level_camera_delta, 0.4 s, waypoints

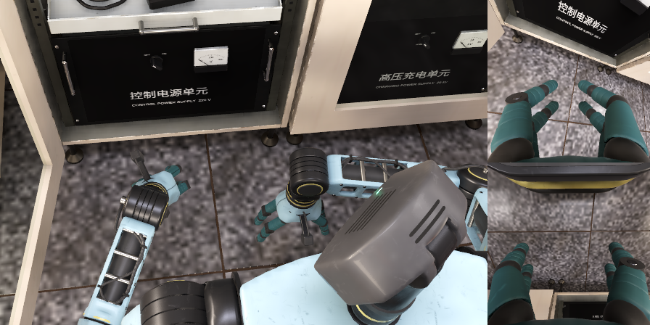R 180 1182 532, 0 100 0, -99 0 -14, 112, tips 19 -66 131, 19 66 131, -19 66 131, -19 -66 131. L -84 1194 626, 7 77 64, 90 -33 30, 29, tips 19 21 131, 19 -24 132, -19 -24 132, -19 24 132. Camera 1517, 6 87 49, 100 -7 0

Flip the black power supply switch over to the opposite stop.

R500500500500500500500 L501487583542484490487t500497499i500507498m500507498r500493498
